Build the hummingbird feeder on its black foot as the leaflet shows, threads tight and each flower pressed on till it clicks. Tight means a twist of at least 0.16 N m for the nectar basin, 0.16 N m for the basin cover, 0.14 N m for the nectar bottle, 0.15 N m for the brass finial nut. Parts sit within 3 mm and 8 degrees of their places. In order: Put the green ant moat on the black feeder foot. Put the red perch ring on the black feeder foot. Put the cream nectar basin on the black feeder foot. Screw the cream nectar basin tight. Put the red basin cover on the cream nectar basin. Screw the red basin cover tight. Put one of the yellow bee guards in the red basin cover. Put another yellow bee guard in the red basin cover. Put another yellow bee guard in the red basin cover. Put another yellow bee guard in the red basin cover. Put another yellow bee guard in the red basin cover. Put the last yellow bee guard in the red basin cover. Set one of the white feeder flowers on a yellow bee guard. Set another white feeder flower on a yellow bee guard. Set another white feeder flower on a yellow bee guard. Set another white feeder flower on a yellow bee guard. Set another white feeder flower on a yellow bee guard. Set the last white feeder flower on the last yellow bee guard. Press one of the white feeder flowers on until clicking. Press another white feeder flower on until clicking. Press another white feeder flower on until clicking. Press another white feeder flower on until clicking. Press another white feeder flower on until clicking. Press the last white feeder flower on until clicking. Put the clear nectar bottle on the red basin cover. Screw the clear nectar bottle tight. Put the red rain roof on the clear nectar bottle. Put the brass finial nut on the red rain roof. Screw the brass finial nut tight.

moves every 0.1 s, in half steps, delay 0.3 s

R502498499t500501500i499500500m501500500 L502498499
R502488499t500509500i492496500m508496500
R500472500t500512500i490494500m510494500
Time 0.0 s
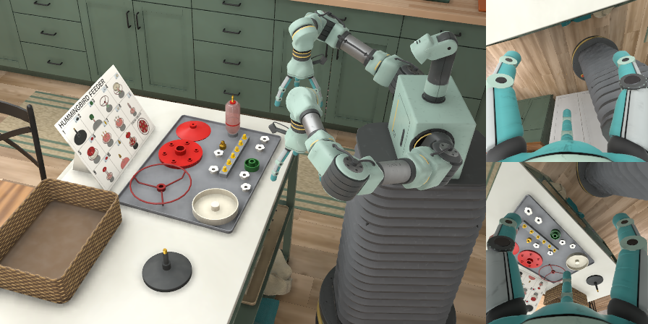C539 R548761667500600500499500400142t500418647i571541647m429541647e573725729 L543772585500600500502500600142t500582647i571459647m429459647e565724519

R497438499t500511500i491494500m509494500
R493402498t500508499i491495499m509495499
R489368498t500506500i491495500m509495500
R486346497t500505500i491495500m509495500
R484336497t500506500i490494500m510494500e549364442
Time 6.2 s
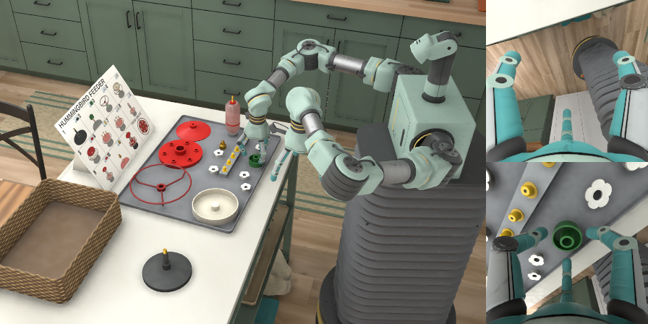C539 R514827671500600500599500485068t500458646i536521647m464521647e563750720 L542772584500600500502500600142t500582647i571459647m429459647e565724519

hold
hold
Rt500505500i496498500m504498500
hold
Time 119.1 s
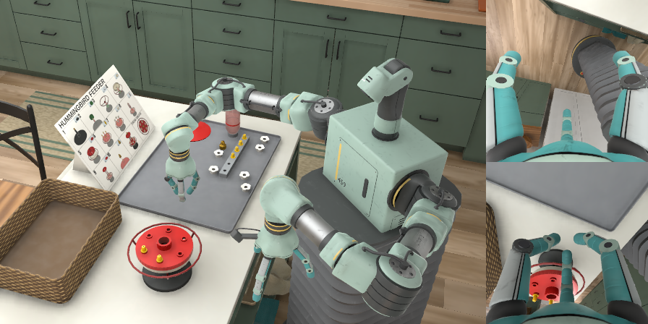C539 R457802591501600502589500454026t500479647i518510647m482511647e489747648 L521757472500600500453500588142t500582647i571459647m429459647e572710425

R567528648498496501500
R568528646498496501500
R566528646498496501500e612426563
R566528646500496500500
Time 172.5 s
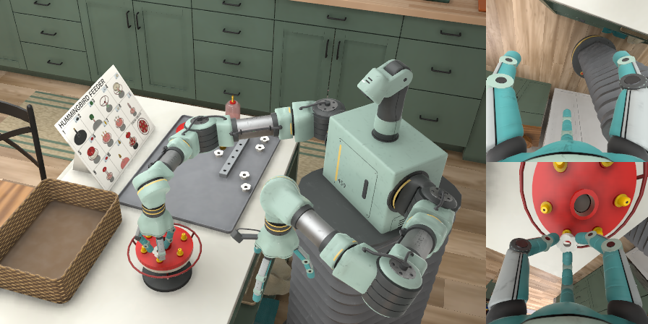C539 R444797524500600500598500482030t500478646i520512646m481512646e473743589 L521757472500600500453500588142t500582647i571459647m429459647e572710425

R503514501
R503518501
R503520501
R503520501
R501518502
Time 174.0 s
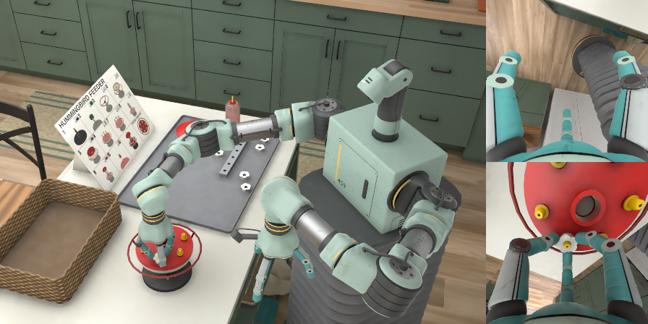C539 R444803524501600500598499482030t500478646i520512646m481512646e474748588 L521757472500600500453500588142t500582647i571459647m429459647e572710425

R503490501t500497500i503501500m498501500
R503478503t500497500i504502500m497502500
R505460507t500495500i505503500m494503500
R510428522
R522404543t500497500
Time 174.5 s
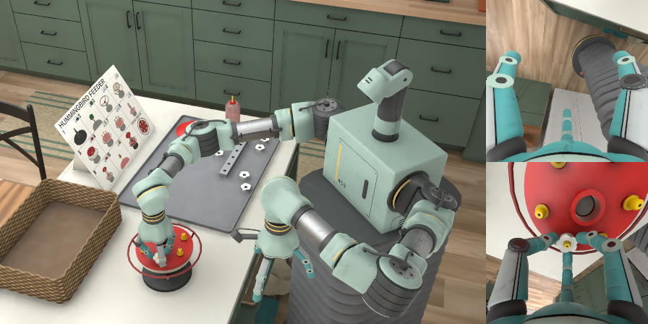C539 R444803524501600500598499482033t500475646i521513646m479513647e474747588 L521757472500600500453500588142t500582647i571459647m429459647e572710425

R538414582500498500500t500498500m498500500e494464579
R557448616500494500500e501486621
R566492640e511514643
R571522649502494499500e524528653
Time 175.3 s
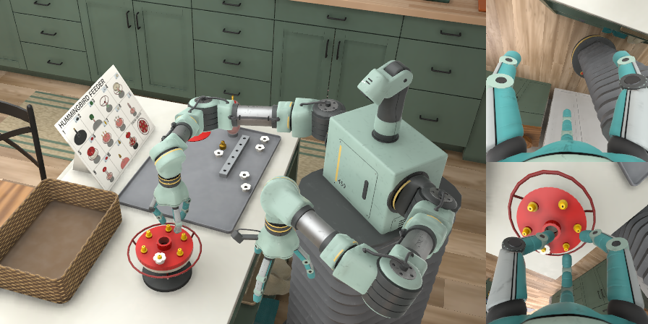C539 R455789547500600499599500485045t500469646i526515646m473515647e474741614 L521758472500600500453500588142t500582647i571459647m429459647e572710425

R572546646
R572546646500494500500
R572546646500494500500
R572546646500492500500
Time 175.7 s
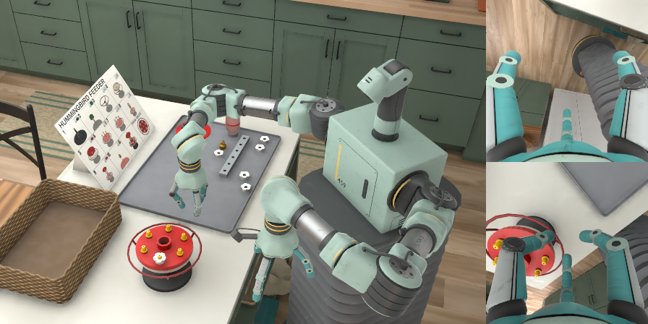C539 R466797571500600500599500489045t500469646i526515646m473515647e483746639 L521757472500600500453500588142t500582647i571459647m429459647e572710425

R572546646
R572546646502494499500
R572544646500494500500
R572544646500492500500
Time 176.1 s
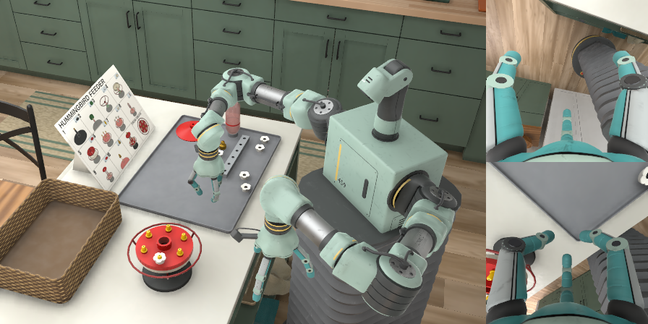C539 R477805595500600500600500493045t500469646i526515646m473515647e500744662 L521757472500600500453500588142t500582647i571459647m429459647e572710425

R572544646500492500500e623418557
R572544644500492500500e612426540
R568542639500494500500e602438529
R564542628
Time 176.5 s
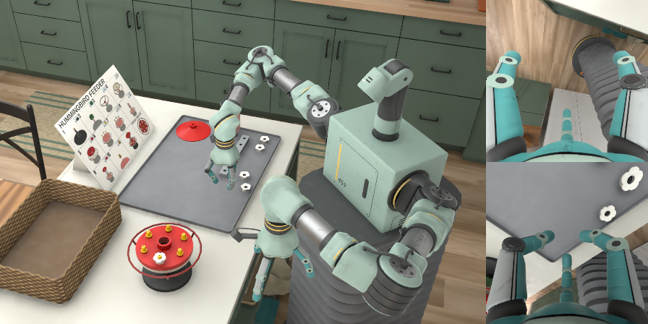C539 R489813619500600500600500496045t500469646i526515646m473515647e521733678 L521757472500600500453500588142t500582647i571459647m429459647e572710425

R548538597501496502500
R533532561
R517522528
hold
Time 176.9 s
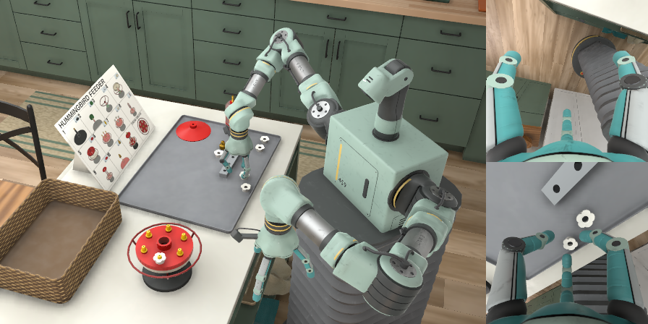C539 R500821642501600500600499500045t500469646i526516646m473515647e540721684 L521757472500600500453500588142t500582647i571459647m429459647e572710425

R503502503
hold
hold
hold
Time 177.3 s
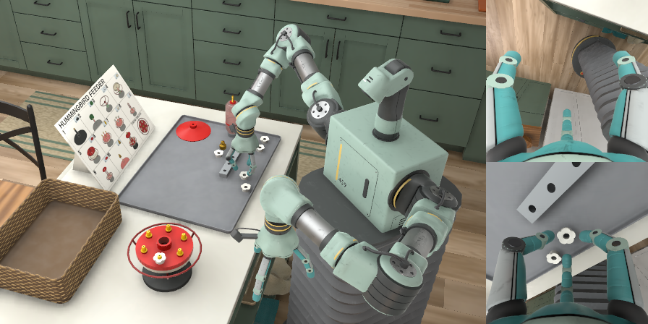C539 R504825650500600500600500502045t500469646i526516646m473515647e543719685 L521757472500600500453500588142t500582647i571459647m429459647e572710425

hold
R501496497
hold
hold
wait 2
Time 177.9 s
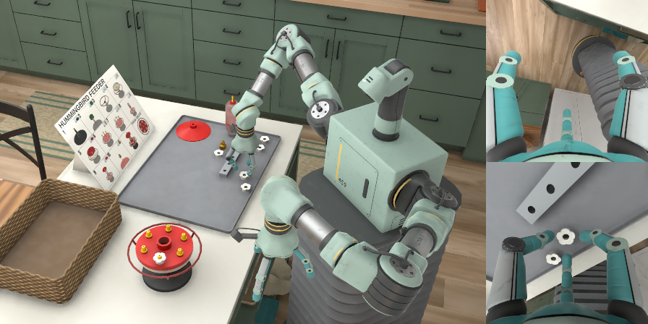C539 R504825650500600500600500501045t500469646i526516646m473515647e543719685 L521757472500600500453500588142t500582647i571459647m429459647e572710425

R503504497
R503510497
R502522495
R501530497
R501532497
R502524499
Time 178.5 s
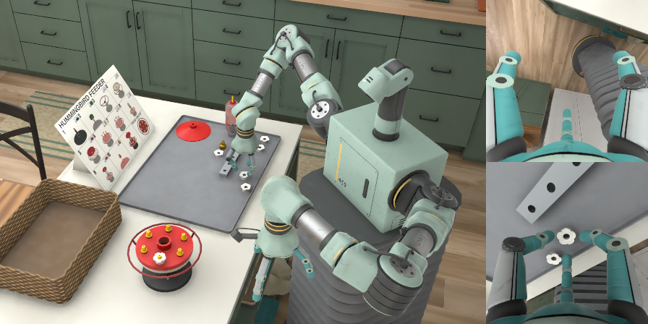C539 R504826650500600500600500501045t500469646i526516646m473515647e543719685 L521757472500600500453500588142t500582647i571459647m429459647e572710425

R502514499
R502504499500500500500
hold
hold
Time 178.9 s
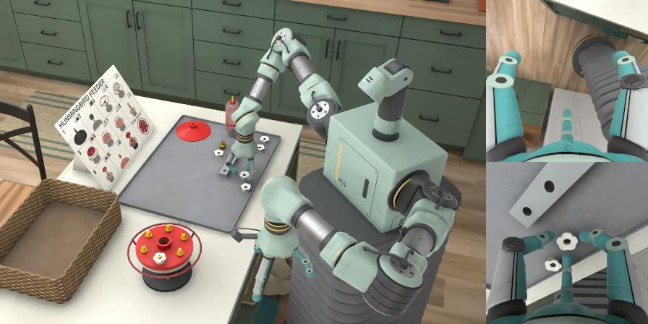C539 R504831650500600500600500501045t500469646i526516646m473515647e539722684 L521757472500600500453500588142t500582647i571459647m429459647e572710425

hold
Rt500504500i496498500m505497500
hold
Rt500504500i496498500m505497500
Rt500504500i496497500m505497499
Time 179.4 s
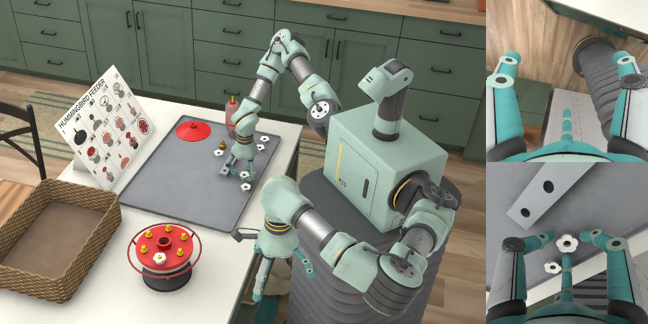C539 R503832650500600500600500501045t500469646i526515646m473515647e539723684 L521757472500600500453500588142t500582647i571459647m429459647e572710425

Rt500504500i496497500m505497499
Rt500504500i496497500m505497500
Rt500499500i499500500m501500500
Rt500503499i496497498m504498498
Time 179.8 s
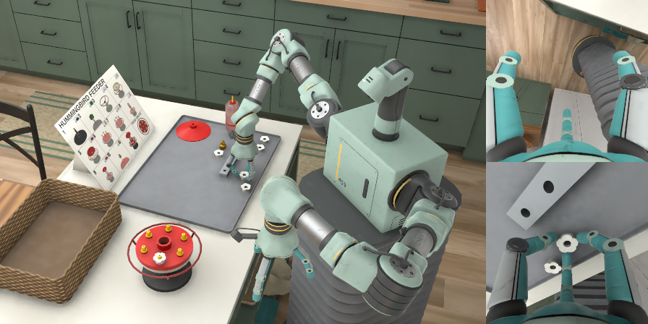C539 R503832650500600500600500501033t500475646i522513646m479512647e539723684 L521757472500600500453500588142t500582647i571459647m429459647e572710425

Rt500506498i491495496m508495496
Ri492495496m508496496
R504490499t500506498m507496497
R501476497
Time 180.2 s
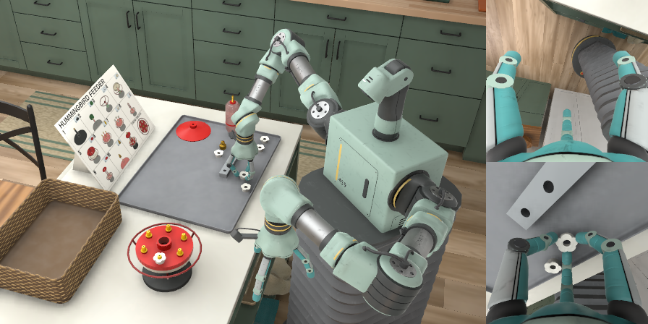C539 R503832650500600500600500501031t500475646i521512647m481511646e539723684 L521757472500600500453500588142t500582647i571459647m429459647e572710425

R498448490
R491416480
R478398457
R459396428
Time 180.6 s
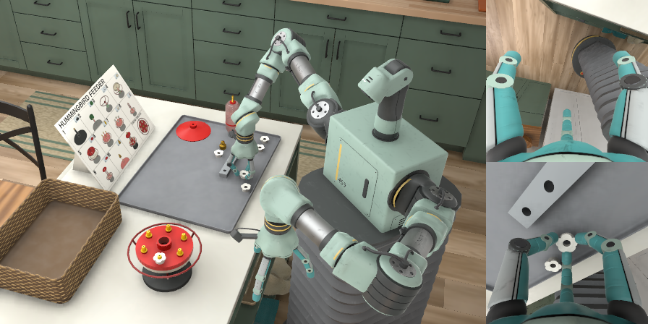C539 R503830650500600500600500501029t500476646i520512646m482510646e539722684 L521757472500600500453500588142t500582647i571459647m429459647e572710425

R442410400
R431428380
R424444372500502500500
R422456367
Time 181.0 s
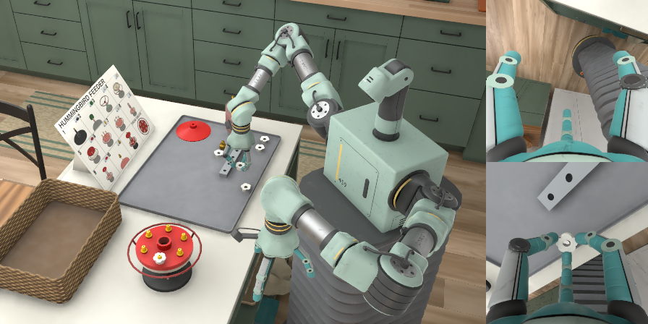C539 R499815642500600500600500501029t500476646i520512646m482510646e542718684 L521757472500600500453500588142t500582647i571459647m429459647e572710425

R422460367
R423462364500502500500
R423462364e365590404
R423464364500502500500
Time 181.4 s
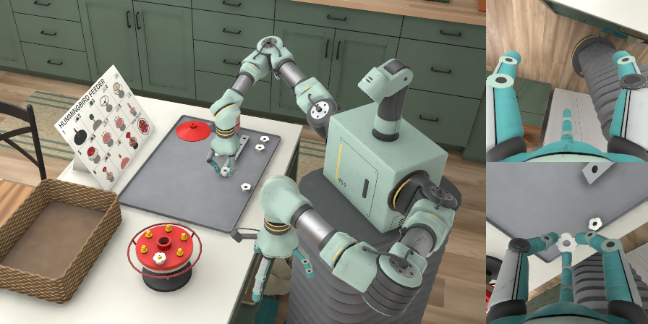C539 R486806622500600500600500501029t500476646i520512646m482510646e526727680 L521758472500600500453500588142t500582647i571459647m429459647e572710425

R424464366
R424464366500502500500i494495497
R424464366
R422462367
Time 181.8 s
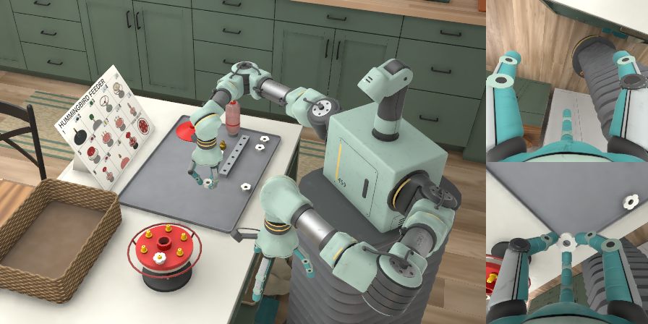C539 R473800600500600500600500500029t500476646i520512646m482510646e504743666 L521757472500600500453500588142t500582647i571459647m429459647e572710425

R422462367501502502500
R422462367
R424462366
R424462366499502503500
